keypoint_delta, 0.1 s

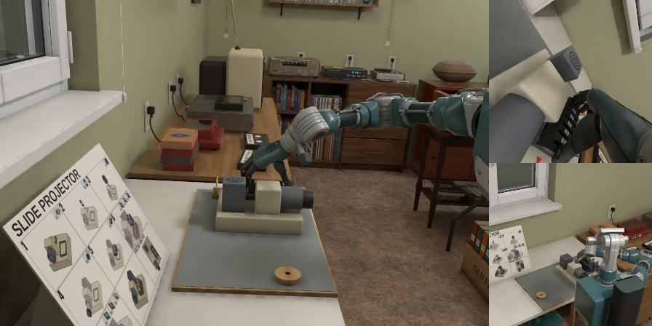R 79 458 1255, 1 91 41, -100 1 1, 96, tips 15 -14 122, 21 99 124, 4 99 125, -12 92 122, -27 92 108. Camera 555, 1 31 95, 100 -4 0

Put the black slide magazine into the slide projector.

R498506495492493509517497509t498529505i499484501m500488500r501497500l500500500
